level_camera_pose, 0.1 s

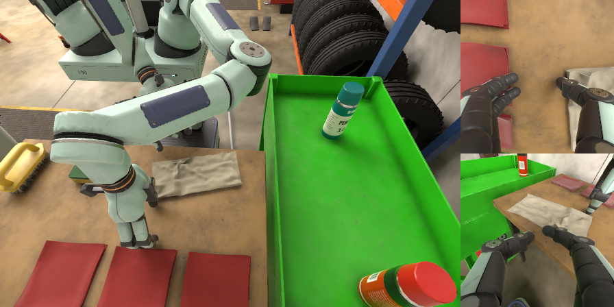R -157 494 460, 51 54 -67, -79 0 -61, 44, tips 0 -16 177, 15 18 178, -15 82 181. L -205 517 192, 0 100 -4, -6 4 100, 70, tips 0 47 177, 15 -45 178, -15 -45 178. Camera 1345, -2 80 60, 100 2 0
R461624365551554433421500439044t500500500i500500500m500500500 L449629298500600496494504600070t500500500i500500500m500500500

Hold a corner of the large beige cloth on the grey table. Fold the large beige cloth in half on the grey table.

R461624365551554433421500439043 L449629300500600496494504600070
